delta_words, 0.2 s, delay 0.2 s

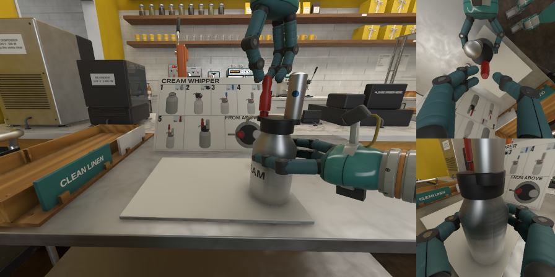R 133 121 301, -60 15 79, 80 0 60, 72, tips 0 -47 145, 12 41 146, -12 42 146. L 106 -26 316, 0 100 0, -83 0 -56, 24, tips 0 21 145, 12 -20 147, -12 -20 146. Base. Head 25 17. Camera 224, 0 29 96, 100 0 0

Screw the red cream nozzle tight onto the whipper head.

R right 0 close 15t500542489i500467493m500468493 L right 1 up 9 near 1 ccw 46 open 1t500500500i500500500m500499500 B500500500 E499500
